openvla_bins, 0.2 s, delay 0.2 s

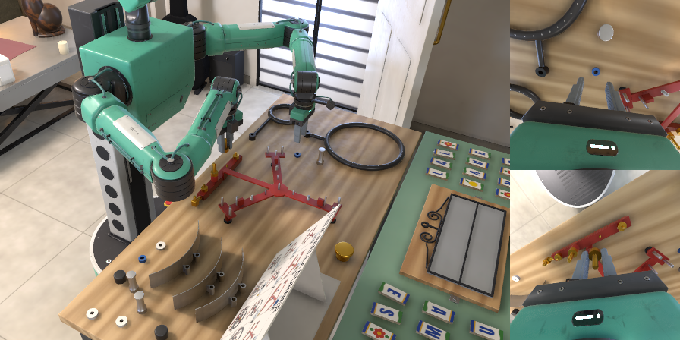R -97 -76 1520, -4 79 61, 71 -41 58, 24. L 160 -122 1641, -3 79 62, -47 53 -70, 42. Base. Camera 1006, 3 -78 -62

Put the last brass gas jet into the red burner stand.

128 142 139 129 122 124 0 128 128 128 128 128 128 97 128 128 128
